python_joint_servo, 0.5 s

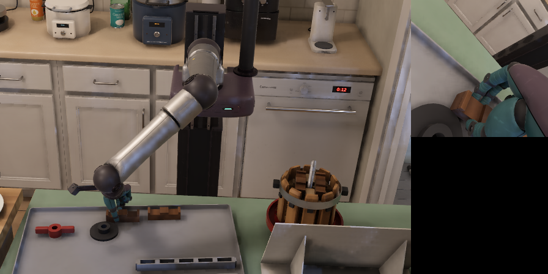R joints 1 84 -49 62 35 86 127, 474 -245 888, -1 14 -99, -99 -11 0, 23, tips 15 27 124, 24 65 125, 6 65 125, -10 40 63, -21 39 56. Torso joints 831. Base. Camera 1898 -14 2005, -86 2 -50, -1 100 5
arm.servo_j([0.023, 1.470, -0.861, 1.085, 0.614, 1.493, 2.210])
arm.gripper.move(0.023)
arm.move_thumb(0.015, 0.027, 0.124)
arm.move_index(0.024, 0.065, 0.125)
arm.move_middle(0.006, 0.065, 0.125)
arm.move_ring(-0.010, 0.040, 0.063)
arm.move_little(-0.021, 0.039, 0.056)
torso.move(0.831)
base.move(0.000, 0.000, 0.000)

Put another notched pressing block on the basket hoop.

arm.servo_j([0.004, 1.397, -0.883, 1.128, 0.584, 1.529, 2.189])
arm.gripper.move(0.008)
arm.move_thumb(0.017, 0.050, 0.116)
arm.move_index(0.022, 0.052, 0.122)
arm.move_middle(0.005, 0.055, 0.121)
arm.move_ring(-0.009, 0.041, 0.057)
arm.move_little(-0.021, 0.041, 0.052)
